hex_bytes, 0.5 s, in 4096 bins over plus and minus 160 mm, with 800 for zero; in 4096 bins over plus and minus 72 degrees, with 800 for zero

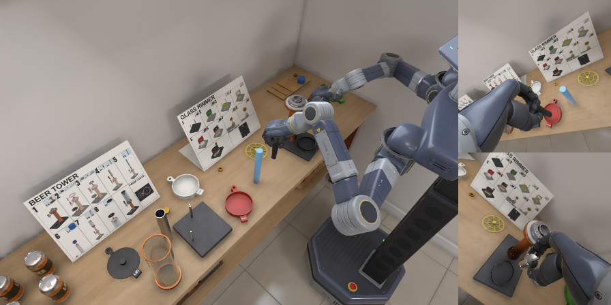R 395 945 1071, 0 100 1, -80 0 61, 23, tips 11 27 124, 26 66 126, 6 64 125, -10 43 56, -22 41 51. L 166 816 744, 0 100 0, 87 0 -50, 15, tips 15 -31 124, 23 -60 125, 5 -61 125, -10 -43 56, -22 -42 51. Base. Camera 1196, 0 76 65, 100 0 0

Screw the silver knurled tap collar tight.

8057FF7FF8008008007F48337578007FF8B27F38058EA8078057EC8527F87F981C7FC801800800800800FE68008008008087ED8068008008008008008008008008007FF801801
